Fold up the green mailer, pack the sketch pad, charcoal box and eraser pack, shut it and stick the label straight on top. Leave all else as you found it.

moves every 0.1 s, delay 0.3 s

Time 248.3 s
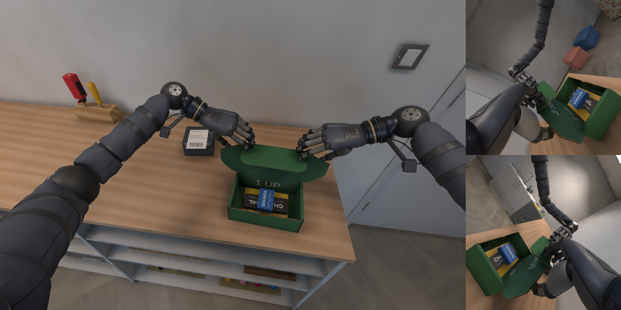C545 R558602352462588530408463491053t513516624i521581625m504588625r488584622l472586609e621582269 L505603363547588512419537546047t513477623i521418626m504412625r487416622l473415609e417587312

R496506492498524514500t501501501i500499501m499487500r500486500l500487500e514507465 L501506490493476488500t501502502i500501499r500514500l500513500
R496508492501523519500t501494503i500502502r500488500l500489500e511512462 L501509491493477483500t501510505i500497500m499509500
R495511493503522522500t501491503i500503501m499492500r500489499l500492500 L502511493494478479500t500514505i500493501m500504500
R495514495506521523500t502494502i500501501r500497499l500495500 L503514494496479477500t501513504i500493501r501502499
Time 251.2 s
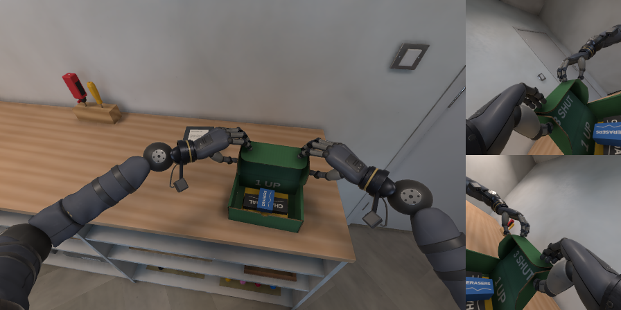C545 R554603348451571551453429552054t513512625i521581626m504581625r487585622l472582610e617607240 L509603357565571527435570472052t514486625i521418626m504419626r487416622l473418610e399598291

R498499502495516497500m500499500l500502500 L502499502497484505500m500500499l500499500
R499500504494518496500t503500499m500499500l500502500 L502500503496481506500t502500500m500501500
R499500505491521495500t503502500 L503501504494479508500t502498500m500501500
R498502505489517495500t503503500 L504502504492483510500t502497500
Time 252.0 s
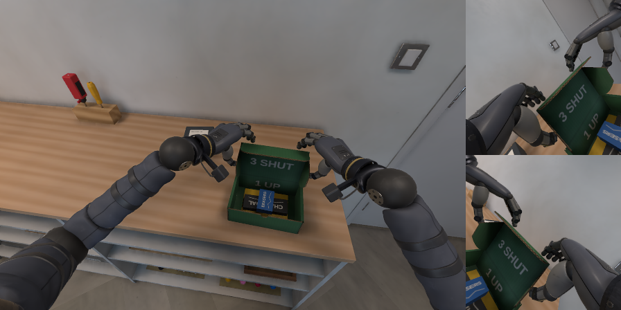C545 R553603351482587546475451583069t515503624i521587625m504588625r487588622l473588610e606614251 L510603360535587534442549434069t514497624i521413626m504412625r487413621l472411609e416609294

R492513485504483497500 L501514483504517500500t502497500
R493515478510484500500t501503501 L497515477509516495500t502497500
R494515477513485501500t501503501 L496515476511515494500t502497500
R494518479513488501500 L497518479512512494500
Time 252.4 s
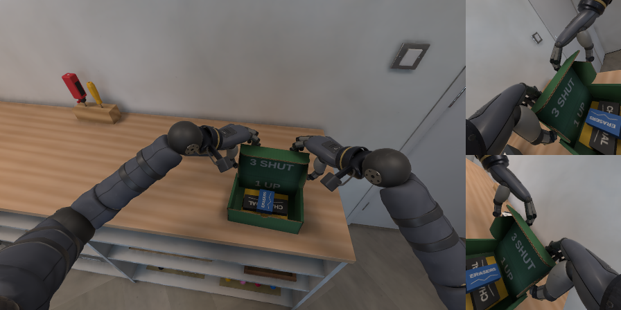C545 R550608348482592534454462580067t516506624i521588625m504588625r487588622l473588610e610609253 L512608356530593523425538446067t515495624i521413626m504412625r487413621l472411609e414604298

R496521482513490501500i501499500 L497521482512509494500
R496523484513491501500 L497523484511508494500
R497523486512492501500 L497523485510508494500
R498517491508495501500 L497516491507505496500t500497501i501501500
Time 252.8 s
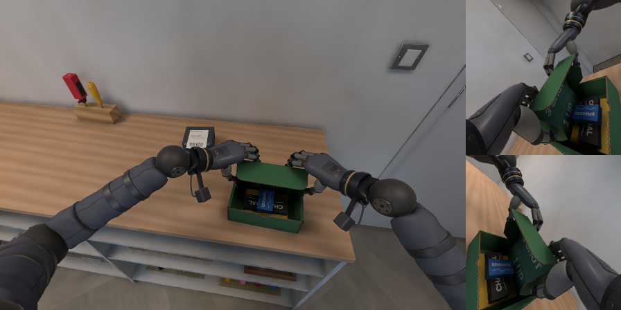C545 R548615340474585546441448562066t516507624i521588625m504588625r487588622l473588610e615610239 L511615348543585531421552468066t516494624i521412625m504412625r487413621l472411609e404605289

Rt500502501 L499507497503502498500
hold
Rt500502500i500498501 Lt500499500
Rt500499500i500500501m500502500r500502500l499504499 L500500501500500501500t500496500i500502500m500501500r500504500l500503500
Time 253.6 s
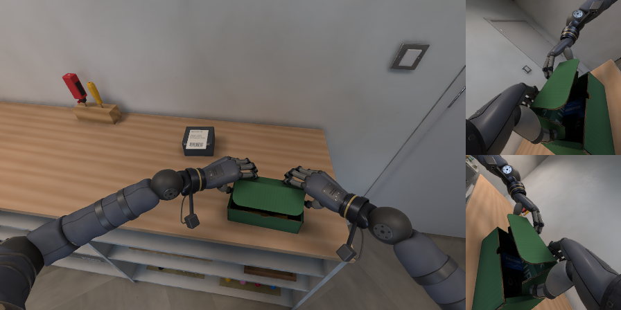C545 R547620336471581551435444551069t515505625i521589626m504589625r487589622l472591609e619607234 L510620344546582533418554479065t515493625i521412625m504413625r487415621l473415610e399603286

R502499500493498494500t501518499i500490500m500494499l500495501 L502478499482496528500r500497500l500497499
R501500499t502527497i500484500m500492499 L503478499481492527500t500501500m500499500
Rt500492499i500498499m500503500r500504500l500502500 L504483497485485520500
Rt500484500i501500500 L504488494490479512500t500501500l500499500
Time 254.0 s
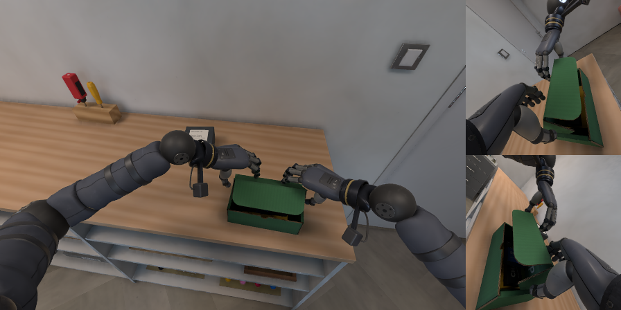C545 R548619336481591537426462555061t515512625i521591626m504587625r487586622l473587609e620604243 L508612342509599512405512470068t515494625i521411625m504411625r487412622l473410609e411593305

Rt499480500l500502500 L503495491496473504500
Rt500492499l500502499 L503499490500469498500
Rt500500499l500502499 L507504492501467497500
Rt500503500 L510506495500467499500
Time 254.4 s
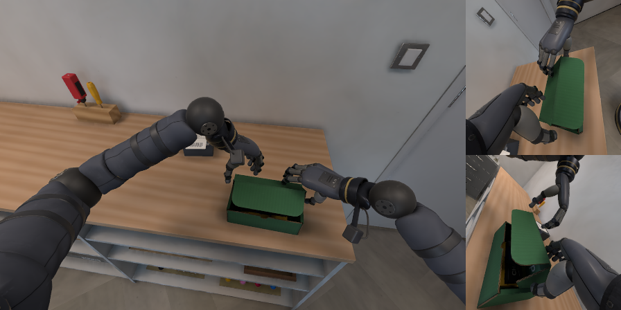C545 R548619336481591536426462556071t515504625i521590625m504589625r487590622l472589609e619604243 L509606340489599494418488444069t515495625i521411625m504411625r487410622l473408608e422587314

Ri501499500 L513506497500467500500
L513507497500467500500
L509512498500474500500
L505518498500484500500
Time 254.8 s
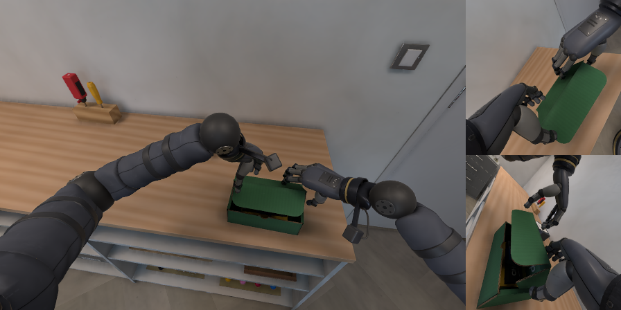C545 R548619336481591536426462556071t515504624i521590625m504589625r487590622l473588610e620604243 L513608337495599491453490412069t515495625i521411625m504411625r487410622l473409609e431592315

L502515499500493500500
Ri500498500 L500506500500498500500
R500500500 Lt500501499
hold
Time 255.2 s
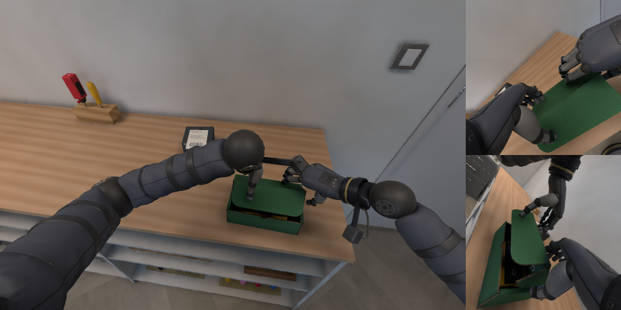C545 R548619336481591536426462556070t515504624i521590625m504589625r487590622l473588610e620604243 L516614336498599490479490403069t515495625i521411625m504411625r487410622l473409609e438596314

L500501500
R501499500499498503500 L499504498
R504499501499496507500 L499508496501500500500
R509498505497492514500e495507497 L499507496
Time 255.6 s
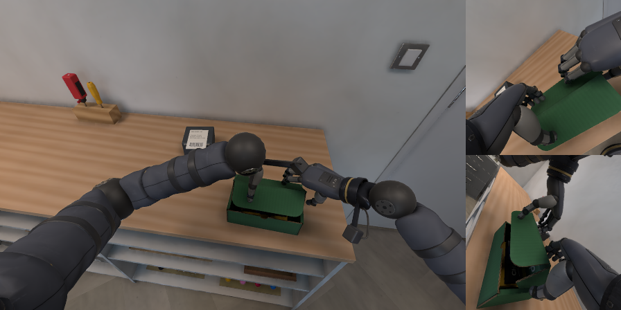C545 R548619336481591536426462556070t515504624i521589625m504589625r487590622l473588610e620604243 L516614337498599490479490403070t515496624i521411625m504411625r487410622l473409609e438596314

R514497509495489519500e487514502 L500504498501500500500t500499501
R513500521495490514500i500501500e486509519 L500503500
R510504534496492502500e487499536 L500503500500500500500i499500500
R506508540496493494500
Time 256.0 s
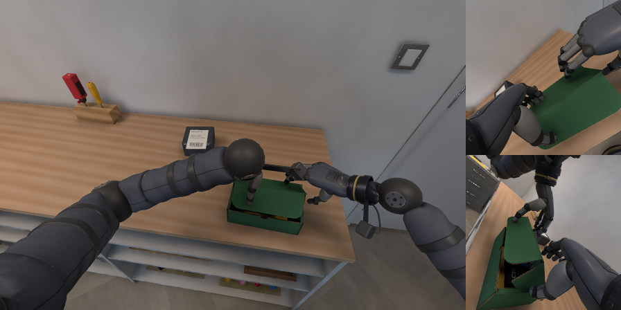C545 R551618337461587529428451550070t515504624i521588625m504589625r487590622l473588610e618606243 L516616336498600492479492403071t515496624i521411625m504410625r487410622l473409609e437597313

R503512540495493491500 L500502500500500499500
R496519534495491490500 L500502500t500497500i500502500m500501500r500505500l500504501
R487525528496489489500 L500502500501500500500t501493500i500504500m500502500r500506500l500505501
R482528521497488489500 L500503500l500504500
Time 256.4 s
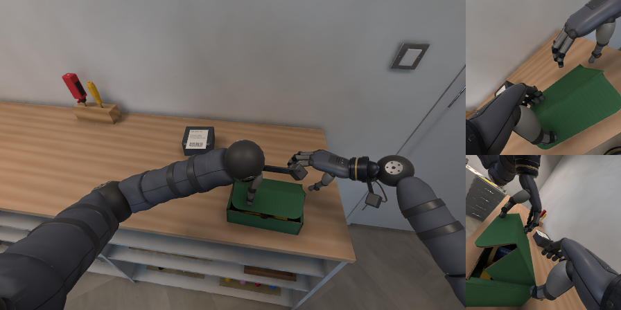C545 R554622352461590518422457544070t515504624i521589625m504589625r487590622l473588610e611604260 L516616336498600493479492402071t515496625i521411625m504410625r487410622l473409609e437597312

R481527515497489490500 Lt500494500i500505500m500503500r500503500l499500499
R482521506498492493500 L500503500501500500500l499498498
R483514497499495496500 L500504501
R487509493500497498500 L500505503t500497500i500502500
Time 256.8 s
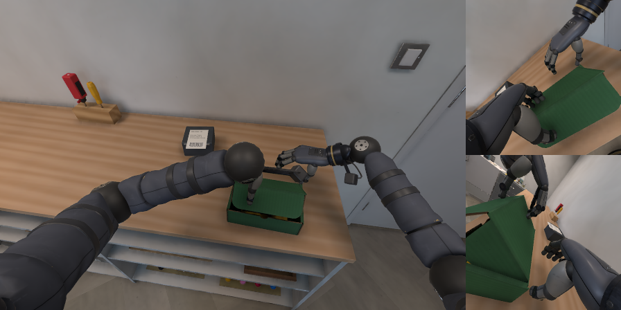C545 R548633361472596507410471532070t515504624i521589625m504589625r487590622l473588610e600600277 L516617336499600494479494402066t515493625i521413625m504411625r487416622l474418611e436597312

R491506494 L501508506500500500500t500499500i500501500
R495504498 L501512507503500499500i500499500m500500501
R498502500 L501515507506500499500t499500500i500498500
L500517502510500498500m500499500
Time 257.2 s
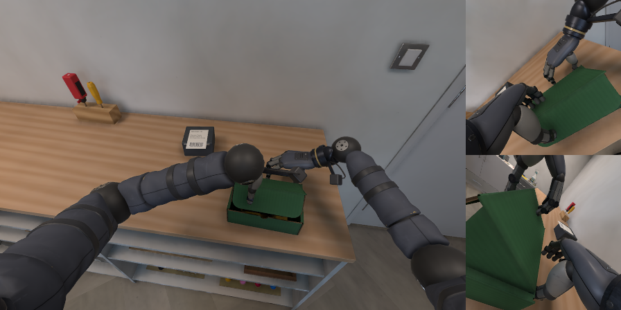C545 R542638360476597505407475527070t515504624i521589625m504589625r487590622l473588610e597601279 L516618338499600496480496402065t515494625i521415625m504413625r487417622l473415609e436598312

L499517496513500497500
Rt501500500 L498516492t500499500
L498514492500500500500
L499512495496500501500
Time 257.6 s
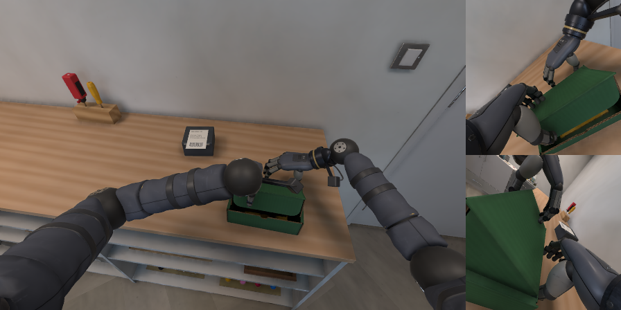C545 R541638360476597505407475527070t514504624i521589625m504589625r487590622l473588610e597601278 L516624339502600510480510403069t514496624i521413625m504412625r487417622l473415609e432601309

Lt501498500r501500500
Lr501500500
hold
hold
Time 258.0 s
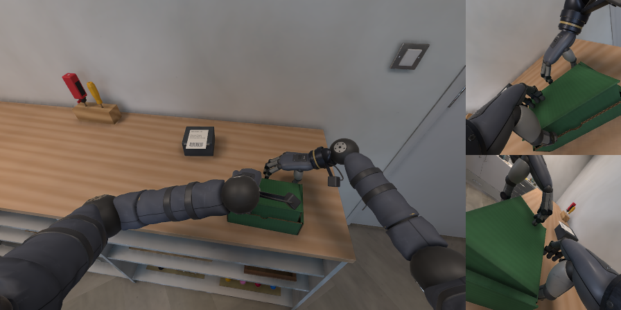C545 R542638359475597505407475527070t515504624i521589625m504589625r487590622l473588610e597601278 L516627337502599510480510403072t514498624i521412625m504409624r487417622l473415609e431603307

L500505497494500501500i500500501m500502501r499499500l500499500
L500507493488500502500t500500501i500498501m500500501r499495500l500498500
L500508492485500503500t500501500i500497500m500500501r500492500l500493499e507498503
L500507493484501503500r500493500l500495500
L500505495489501502500m500503500
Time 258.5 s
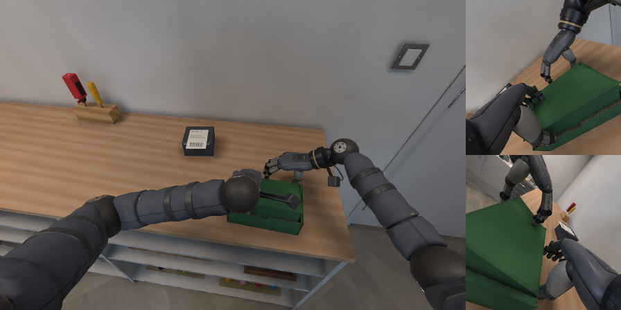C545 R542638359475597505407475527070t515504624i521589625m504589625r487590622l473588610e597601278 L516627336501600506480506402072t515497624i521411625m504408625r488416622l472414609e432603307

Lm500504500l500499500
L500503498498500501500l500498499
L500503498m501505500
Lm501505501
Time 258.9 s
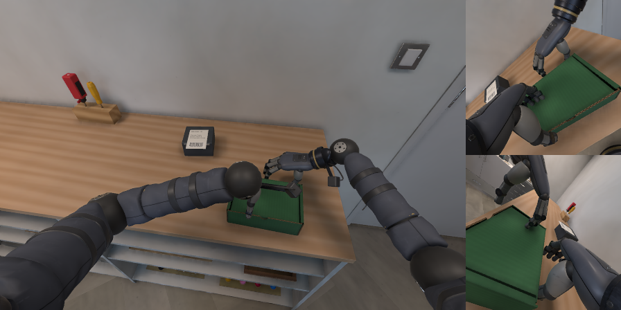C545 R541638359475597505407475527070t515504624i521589625m504589625r487590622l473588610e597601278 L516629333498599490479490403076t515498624i521409625m504405625r487408622l472408608e434602308

Lm500505501
R500499500t500503500i500497500m500497500r500498500l499501500 L500502499t500496500i500504500m500505500r500503500l500502501
R503492504t500512500i500489500m500489500r500489500l499492500 L496492502502503499500t500488500i500512500m500512500r500511500l500511501
R506483508t500513500i500488500m500488500r500488500l500491500 L490479507507506498500t500487500i500513500m500512500r500512500l500511500
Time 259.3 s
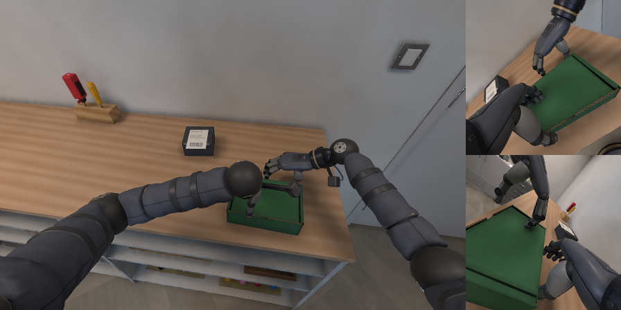C545 R542638359476597505407475527070t515504624i521589625m504589625r487590622l473588610e597601278 L516629333498599490480489403075t515498624i521408625m504408625r487408622l473409609e434602308

R513471506t500512500i500488500m500488500r500488500l500492499 L483474518513505497500t500488500i500513500m500512500r500512500l499509499
R521464499t500510500i500489500m500489500r500489500l500492499 L477479526518502497500t500490500i500512500m500512500r500512500l499509499
R528461492500501500500t500508500i500495500m500495500r500495500l500497500 L473486535522498497500t500490500i500511500m500511500r500512500l500505500
R530464487499502500500t500502500i500496500m500496500r500495500l500496500 L470491541525494497500t500491500i500504500m500504500r500505500l500506500
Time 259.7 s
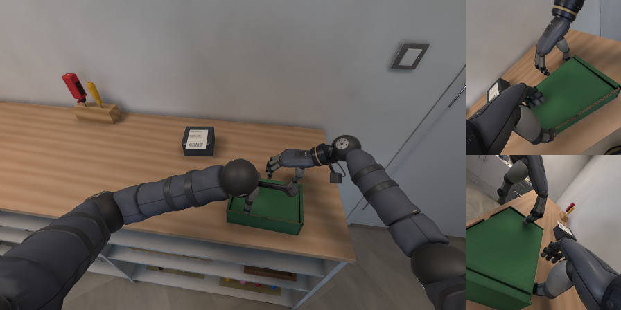C545 R543633361475597505407475527048t515515624i521578625m504579625r487579622l473579610e598598280 L513624336499600497474497403052t515487624i521420625m504420625r487419622l473421609e428599309

R530474477497507499500i500499500m501500500l500497500e531492478 L468494545526493496500t500498500i500503500m500504500r500504500e466495486
R530486467496512498500t500506498i500495499m500497499e536497464 L467495545526493496500t500497500l500503500e469496485
R530494460495514499500t500501500i500499500m500499500l500499500e537500455 L465498542525493496500t501494499i500505500e472498483
R531495458494515499500t500507499i500497500m500498500 L463502538523494496500t500499500i500501500
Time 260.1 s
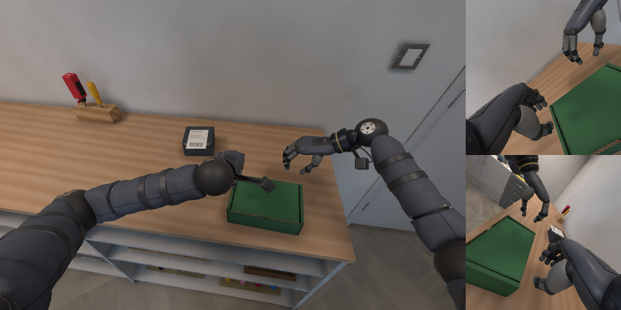C545 R555618358476597505408475530033t515523624i521571625m504571625r487571622l473574609e609593275 L502618353503595530479530407030t515475624i521431625m504430625r487430622l472428609e414597305

R531495458494516499500t500498501i500501501m500500501 L461507534522494496500t500492498i500504499m500502499
R530495459494516498500i500501500 L458510532520494497500t499502500i500499500m499500500
R530495459494515498500t500497501 L457512530519495497500t500502501e484503483
R530495459494515499500 L457511529519495497500m500499501e489502487
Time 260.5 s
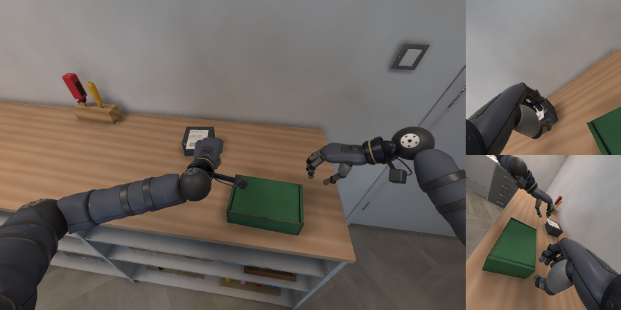C545 R568615341479598503416481551027t515527624i521568625m504569625r487570622l472572609e624592254 L486617372504579561490561422024t515472624i521434625m504433625r487432622l473430609e403597297

R531495459494516499500 L471508519514497498500
R531495460494516499500 L489503508
R529496462495514499500
R526496465495512499500
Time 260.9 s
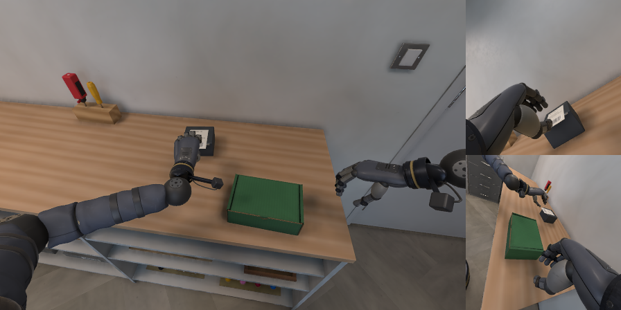C545 R581613323482598499430487570030t515524625i521569625m504569626r487570622l472572609e635582232 L468621385502559580498580441025t515474625i521433625m504433625r487432622l473430609e398598291

R523496468495511498500e507412467 L500499500
R524495467495512498500e496403474
R526495467495513498500 L499500500
R519496478497510499500
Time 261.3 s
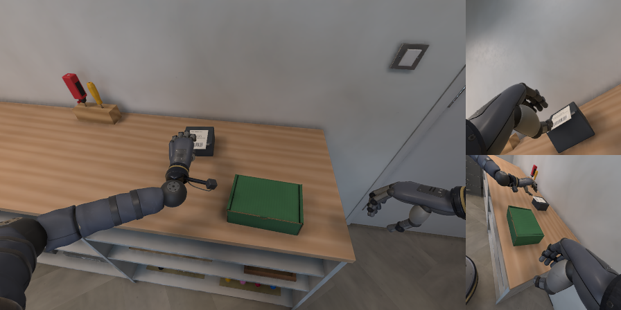C545 R593611307483598496446494584030t515524625i521569625m504569626r487570622l472572609e640552214 L467621386502557582499582443026t515474625i521433625m504433625r487432622l473430609e398598291

hold
hold
R501501501
hold
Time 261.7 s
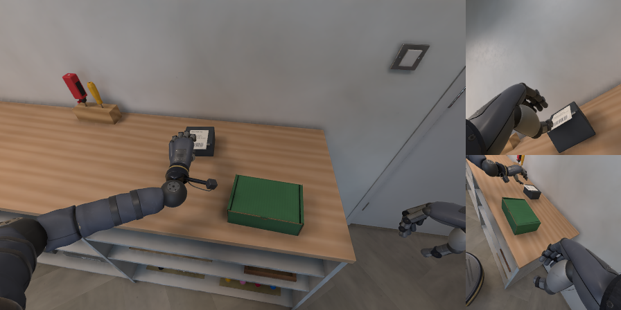C545 R602609296484598494459499591030t515524625i521569625m504569626r487570622l472572609e637530208 L468622386502557582499582443026t515474625i521433625m504433625r487432622l473430609e399598291

hold
hold
R500500499 L500499500
R500500499
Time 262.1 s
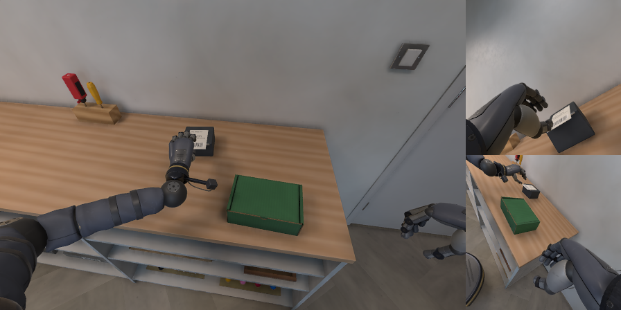C545 R601609296484598493459500591030t515524625i521569625m504569626r487570622l472572609e637530207 L467622386502557582499582443026t515474625i521433625m504433625r487432622l473430609e398598291

hold
hold
L499510503
L500521507500499500500
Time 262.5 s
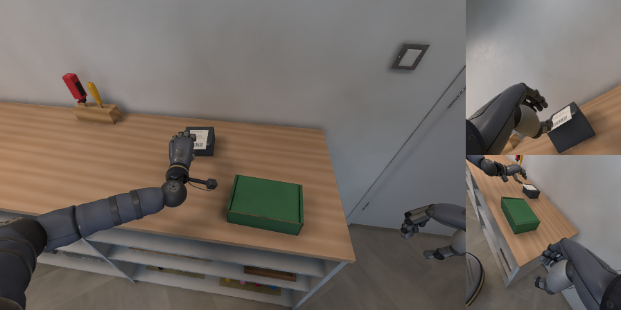C545 R601609296484598493459500591030t515524625i521569625m504569626r487570622l472572609e637530207 L467621386502557582499582443026t515474625i521433625m504433625r487432622l473430609e398598291

L501525508
L500522509
L500514511
L500506514
